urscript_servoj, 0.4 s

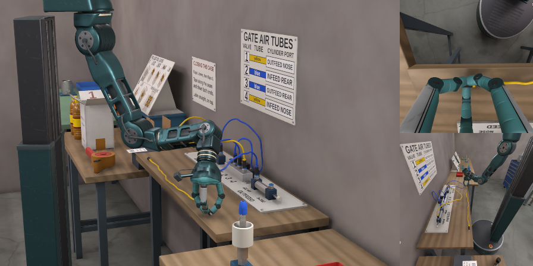R joints 26 21 83 -38 -91 -109, 439 -253 25, 1 0 -100, 20 98 0, 5, tips 0 -6 147, 6 4 148, -16 9 152. Torso joints 752. Base. Camera 398 -2044 697, 1 97 -23, 100 -1 -1
servoj([0.4582, 0.3590, 1.4460, -0.6684, -1.5887, -1.9107])
rq_move(247)
set_thumb([0.000, -0.006, 0.147])
set_index([0.006, 0.004, 0.148])
set_middle([-0.016, 0.009, 0.152])
set_torso([0.752])
set_base([0.000, 0.000, 0.0000])

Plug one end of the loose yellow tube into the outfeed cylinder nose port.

servoj([0.5044, 0.4283, 1.4665, -0.5073, -1.7421, -1.8513])
rq_move(198)
set_thumb([0.000, 0.017, 0.130])
set_index([-0.024, -0.014, 0.117])
set_middle([0.026, -0.015, 0.114])
